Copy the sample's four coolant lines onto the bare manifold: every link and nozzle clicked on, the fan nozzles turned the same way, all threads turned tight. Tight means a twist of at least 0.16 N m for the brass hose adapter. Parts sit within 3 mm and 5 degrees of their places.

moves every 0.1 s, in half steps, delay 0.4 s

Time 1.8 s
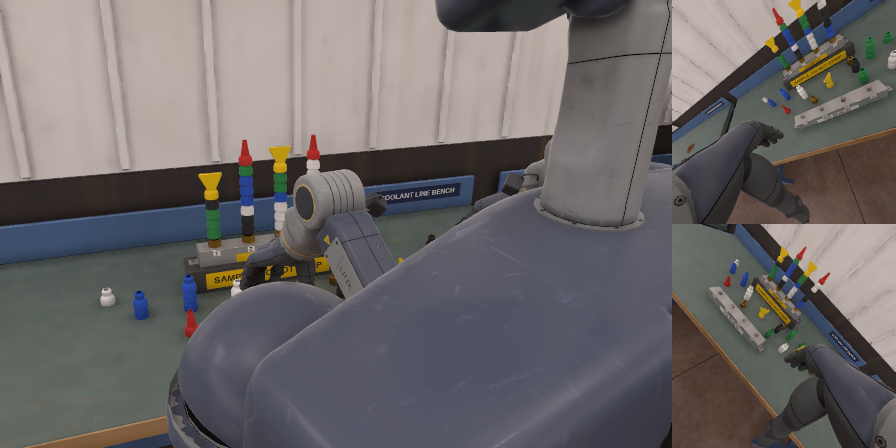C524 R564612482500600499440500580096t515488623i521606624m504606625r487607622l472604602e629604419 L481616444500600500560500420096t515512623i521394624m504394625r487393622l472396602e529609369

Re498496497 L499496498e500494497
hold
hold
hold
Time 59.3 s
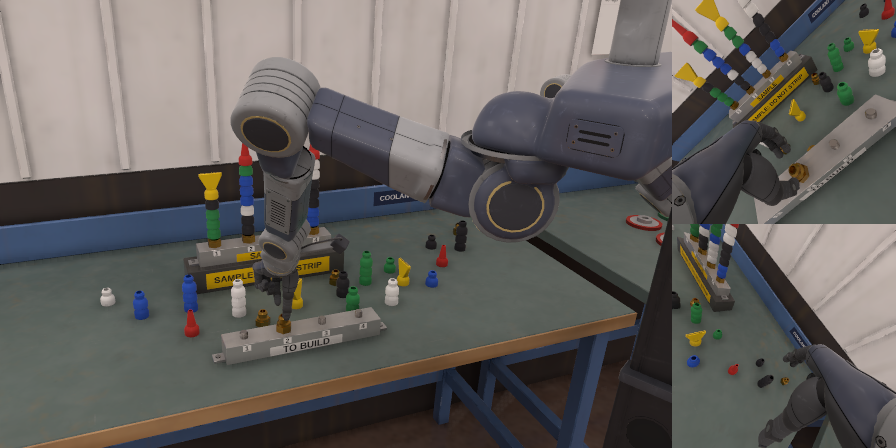C524 R596612595500600499426500568096t515488623i524605624m506606625r490540566l479539560e670602542 L475652502500600502531502405038t515480625i524427625m506427626r490460566l479460559e480538432

L502502496500422500500e482570495
L499496498500440500500e485568493
L495486503498462501500e493540500
L488482514498468504500e501516526
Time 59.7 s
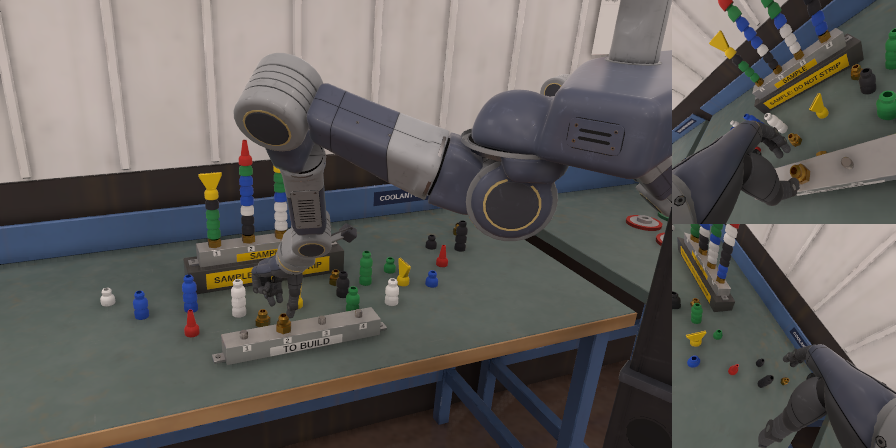C524 R596611595500600500426500568096t515488623i524605624m506606625r490540566l479539560e670602542 L474652502499600502572502430038t515480625i524427625m506427626r490460566l479460559e479543435

L481484525498460504500e508514553
L475488537496446505500e514524571
L470490548496434505500e522532587
L470494548495430506500e532540597
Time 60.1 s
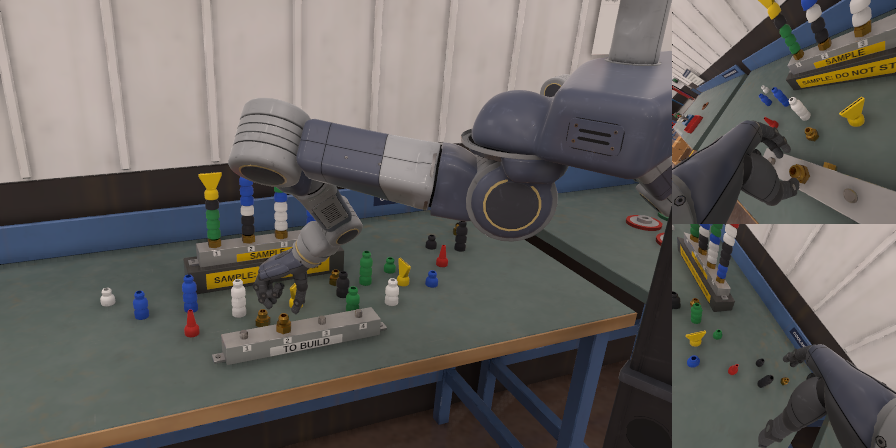C524 R596611595500600499426500568096t515488623i524605624m506606625r490540566l479539560e670602542 L474651503498600500593502464038t515480625i524427625m506427626r490460566l479460559e477552436

L471498545493432505500e538542596
L472510540495438503500
L477530533495448503500
L482544523497460502500
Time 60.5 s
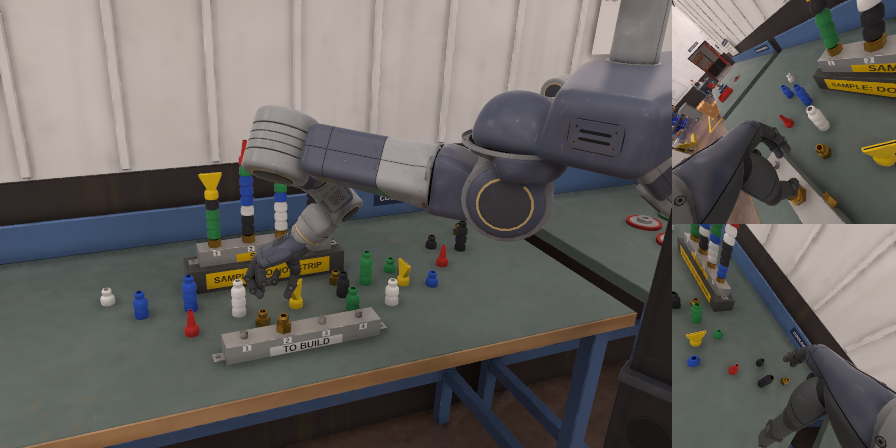C524 R596612595500600499426500568096t515488623i524605624m506606625r490540566l479539560e670602542 L467648512495600496600505507038t515480625i524427625m506427626r490460566l479460559e482559454

L489540508498480501500
L493528497
L497516495501500502500
L498508497
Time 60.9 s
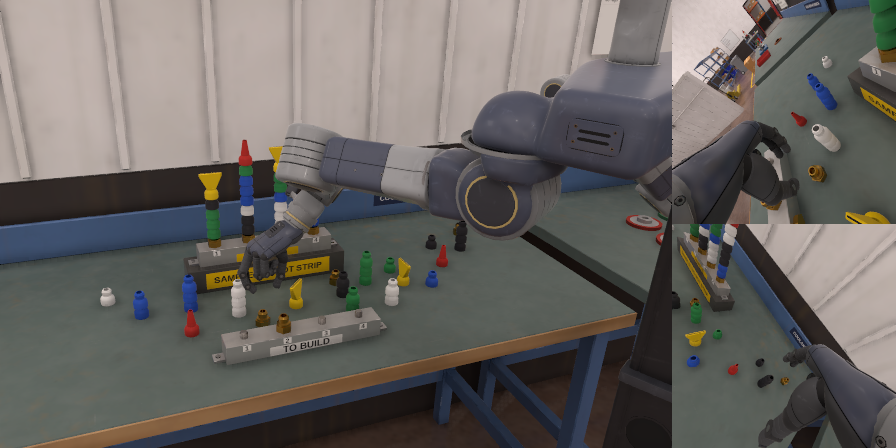C524 R596612595500600499426500568096t515488623i524605624m506606625r490540566l479539560e670602542 L463653521496599488587509549038t515480625i524427625m506427626r490460566l479460559e493572471

L499504498
hold
hold
hold
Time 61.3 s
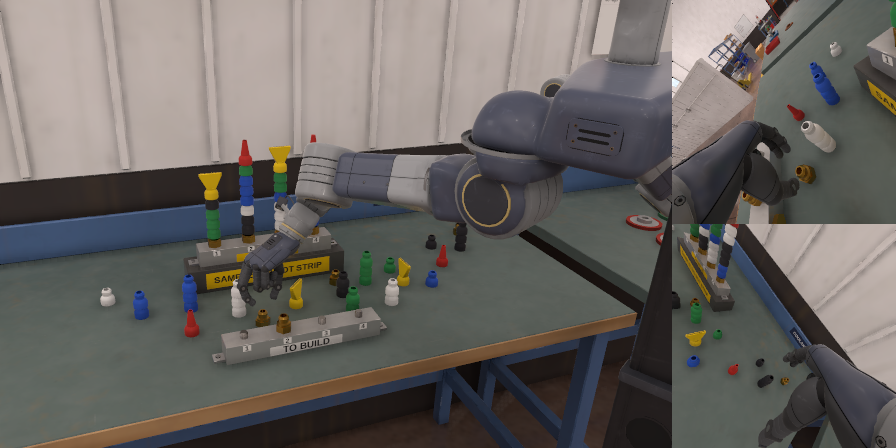C524 R596611595500600499426500568096t515488623i524605624m506606625r490540566l479539560e670602542 L461659522497599488584509554038t515480625i524427625m506427626r490460566l479460559e495576473

hold
hold
hold
L501498494
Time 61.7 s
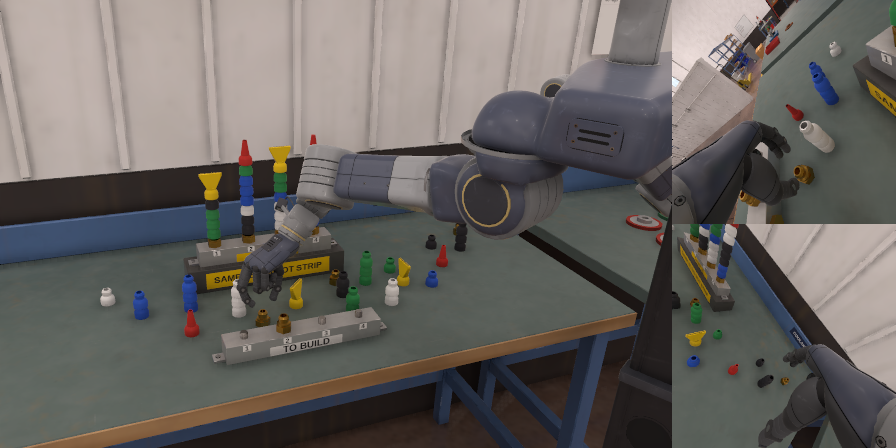C524 R596612595500600499426500568096t515488623i524605624m506606625r490540566l479539560e670602542 L461660522496599488584509553038t515480625i524427625m506427626r490460566l479460559e495576473

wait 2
L502514496t500498500i500501500m500502500
L504530495t500494500i500504500m500505500
L502536496m500506500
L500534497500502500500t500495500i500504500m500506500
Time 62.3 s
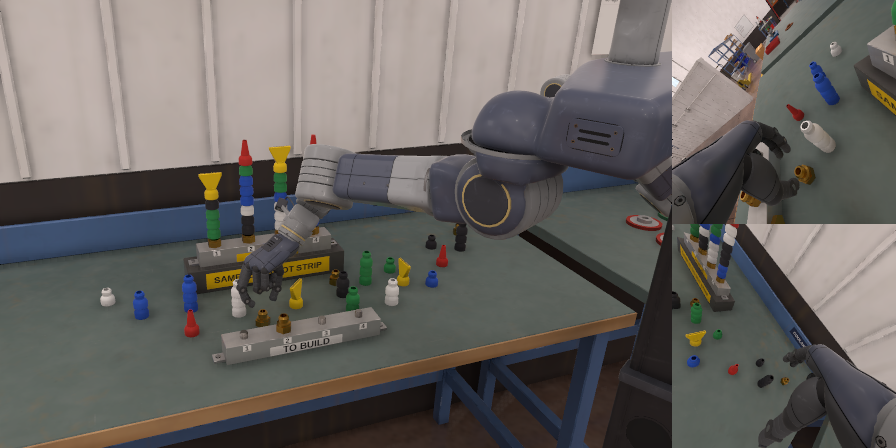C524 R596612595500600499426500568096t515488623i524605624m506606625r490540566l479539560e670602542 L461660521496599488584509553038t515480625i524427625m506427626r490460566l479460559e495576472

L500526497t500495500i500504500m500506500
L499514496t500495500i500504500m500506500e511508509
L500506497t500495500i500504500m500506500
Lt500501500i500504501m500506500
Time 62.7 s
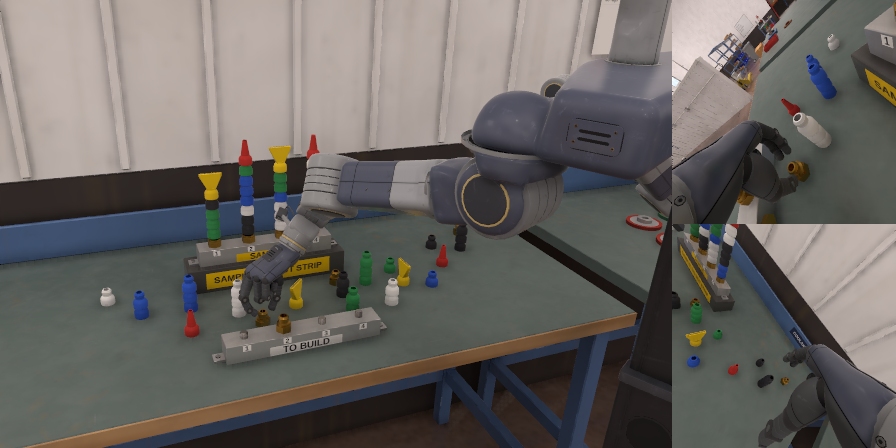C524 R596612595500600499426500568096t515488623i524605624m506606625r490540566l479539560e670602542 L462667521497599488584509553027t515474625i524431625m506433626r490460566l479460559e498581474

Li500504501m500501500
Li500505500
Li500507499
Lt500495499i500503499m500503499
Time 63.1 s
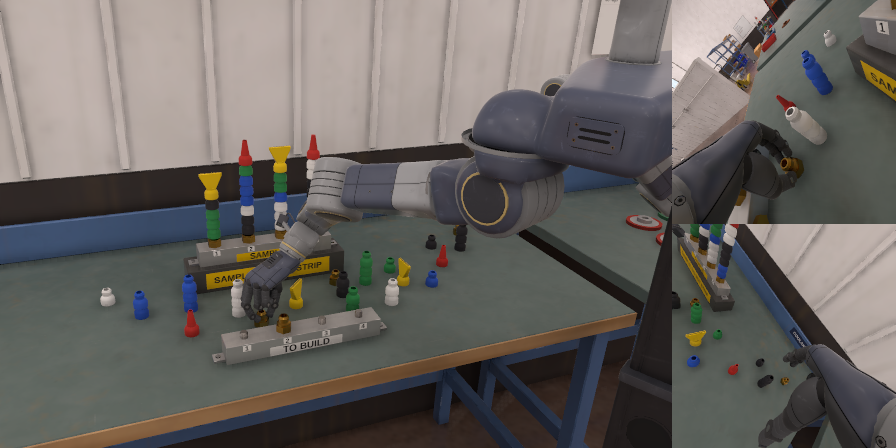C524 R596612595500600499426500568096t515488623i524605624m506606625r490540566l479539560e670602542 L462669521496599488585509553018t515470625i524435625m506438626r490460566l479460559e499582474

Lt501490498i499504499m500505498r500500499l500500499
Li499502499r500500498l500500498
Li499504499r500500497
Lm500505498l500500498
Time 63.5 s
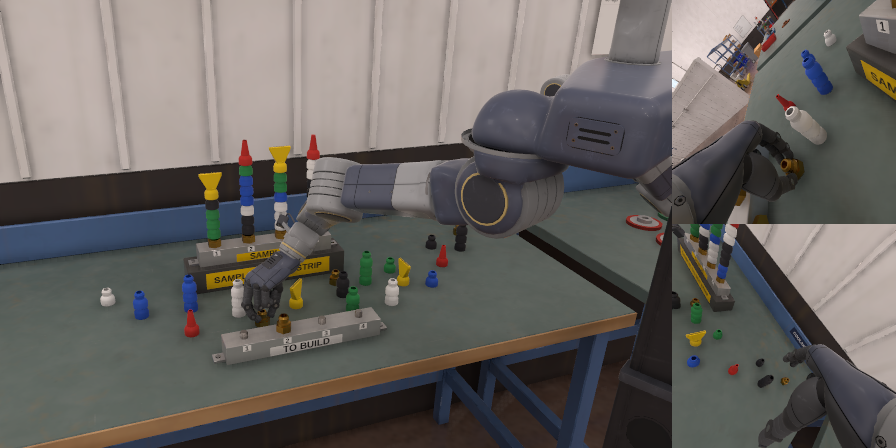C524 R596612595500600499426500568096t515488623i524605624m506606625r490540566l479539560e670602542 L462669521497599488585509553018t515473625i524440626m506439626r490460566l479460559e499582474

Lr500499498l500500498
L500496497r500499498
L500478497
L501458494500498500500
L496436483500494500500
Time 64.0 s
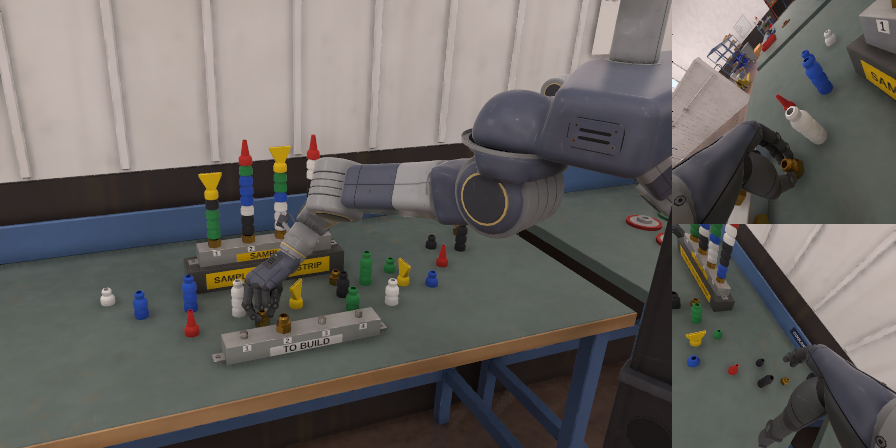C524 R596612595500600499426500568096t515488623i524605624m506606625r490540566l479539560e670602542 L462669521497599488585509553016t515471624i524439626m507440626r490460563l479460556e499582474

L493424466500486500500t501490497i499504498m499506497r499499498l500499498e464448474
L485434430500470500500t501488497i499506498m499507497e457454457
L477454401500456500500t502487496m499508497e455470439
L476476397500454500500t502486496i499507498r500500499e462484439
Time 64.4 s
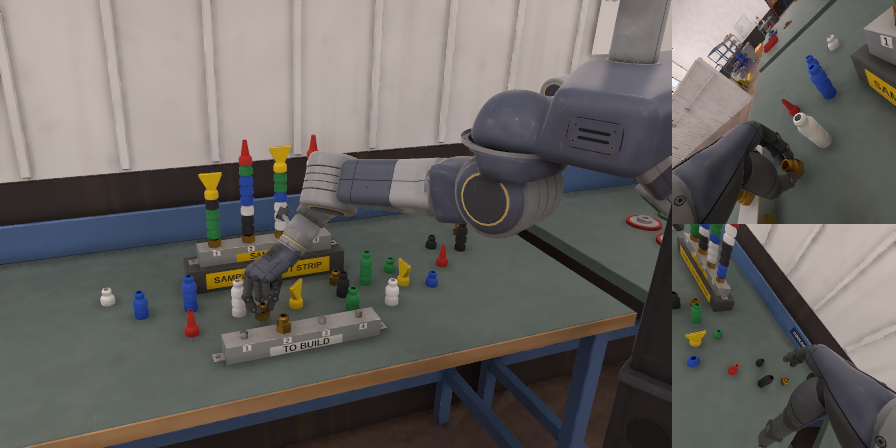C524 R596612595500600499426500568096t515488623i524605624m506606625r490540566l479539560e670602542 L461661520497599488583509554015t515470624i524440626m507440626r490459561l479460556e495576472

L480490409500460500500t502485496m500509496
L488506445499474498500t501485496i499508498r500499499l501500499
L497518475499488498500t502483495m500510495r500499498
L501518492
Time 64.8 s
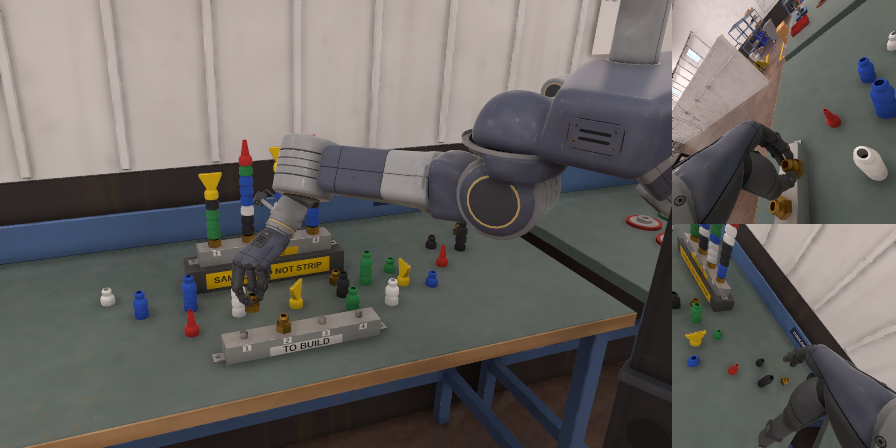C524 R596611595500600499426500568096t515488623i524605624m506606625r490540566l479539560e670602542 L457650502500599487565510575014t515469624i524440625m506441626r490458560l478459554e485568460

L499510496t502481494i498508497m499511495l500499499
Lt502480493i498509496m499512494r500499499l500499499
L499502496
hold
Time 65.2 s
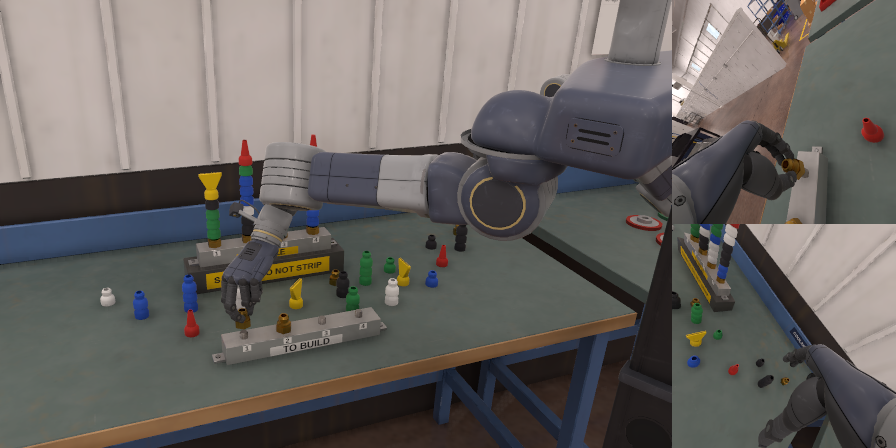C524 R596612595500600499426500568096t515488623i524605624m506606625r490540566l479539560e670602542 L456653495502599487555510583014t515469624i524441626m507441626r490458558l479459553e483570455

hold
L502498499i498509497r500500498l500500499
hold
hold
